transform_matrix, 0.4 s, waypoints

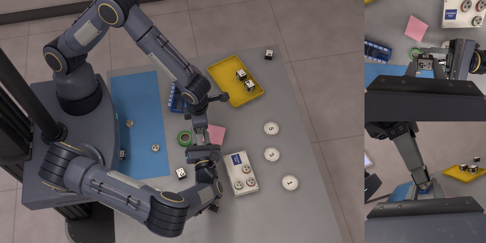R 460 -42 144, 0 100 0, 97 0 -26, 31. L 461 -46 177, 1 0 -100, 0 -100 0, 34. Base. Camera 404 -659 1326, 0 49 -87, 99 -13 -7
right matrix: 0.257 0.966 -0.001 0.460 0.003 0.000 1.000 -0.042 0.966 -0.257 -0.003 0.144; gripper: 0.031
left matrix: 1.000 0.002 0.008 0.461 0.002 -1.000 -0.004 -0.046 0.008 0.004 -1.000 0.177; gripper: 0.034
base: 0.000 0.000 0.000

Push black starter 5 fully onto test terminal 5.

right matrix: 0.251 0.968 -0.005 0.459 -0.010 0.007 1.000 -0.039 0.968 -0.251 0.012 0.151; gripper: 0.018
left matrix: 1.000 0.002 0.006 0.461 0.002 -1.000 -0.002 -0.045 0.006 0.002 -1.000 0.184; gripper: 0.018
